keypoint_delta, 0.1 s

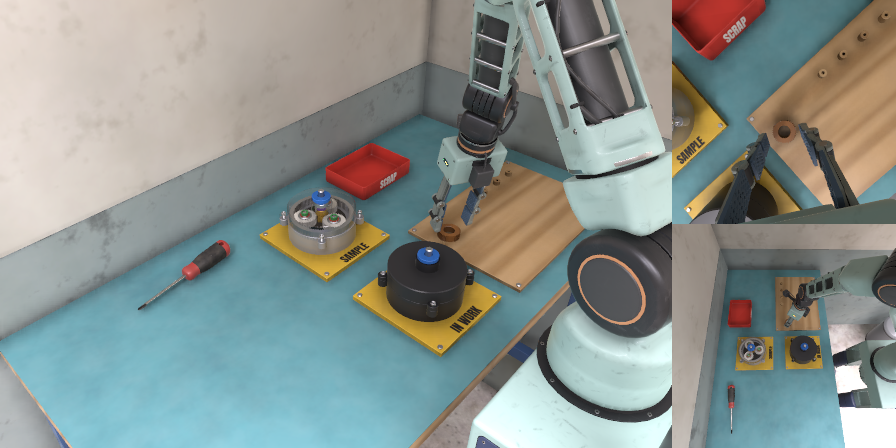R 215 664 901, -7 98 21, 95 0 32, 54. Base. Camera 1583, -1 60 80, 100 1 0

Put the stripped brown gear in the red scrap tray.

R500503500 B500500500
